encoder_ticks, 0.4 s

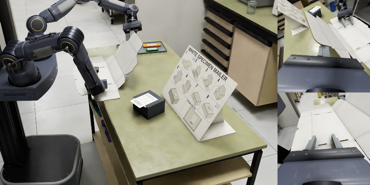R joints 13 64 -1 101 58 54 19, 412 -29 837, -10 91 -40, 99 12 1, 53. L joints 21 59 7 49 30 85 49, 620 209 992, 0 -85 -52, -95 16 -27, 0. Torso joints 547. Base. Camera 613 -1577 1740, 2 85 -53, 100 -3 0
2194,2771,2040,3200,2706,2664,2267,53,2285,2721,2131,2602,2394,3018,2606,0,547,0,0,2048

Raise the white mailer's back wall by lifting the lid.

2184,2776,2030,3199,2705,2642,2278,53,2253,2629,2150,2798,2366,2984,2522,0,545,0,0,2048
